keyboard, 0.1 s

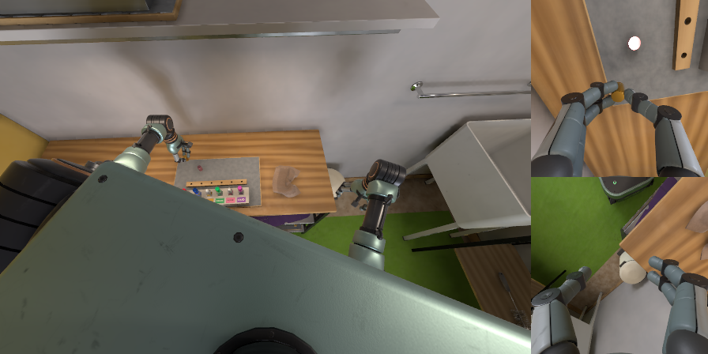R 342 702 234, 0 100 0, -76 0 65, 80, tips 0 -49 146, 12 48 146, -12 48 146. L -398 778 482, 0 100 1, -19 0 -98, 8, tips 0 14 145, 12 -10 146, -12 -13 146. Base. Head 22 64. Camera 865, 0 90 43, 100 0 0

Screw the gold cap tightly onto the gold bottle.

L> d2 r17 s3 q3 x8
